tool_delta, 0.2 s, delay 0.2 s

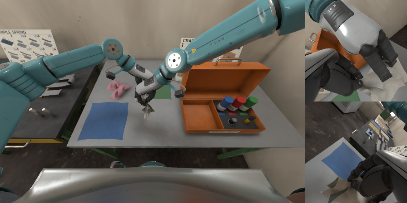R -30 372 263, -3 100 0, -100 -3 0, 0, tips 12 49 121, 24 54 125, 3 59 125. L -31 372 329, 3 100 -7, -100 3 0, 0, tips 15 -46 122, 21 -55 125, 4 -54 125. Base. Head 0 54. Camera 1399, 0 81 58, 100 0 0

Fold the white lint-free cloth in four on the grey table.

R500500500500500500501t507521489i495483492m502489495 L500500500t504475487i498520491m501509495 B500500500
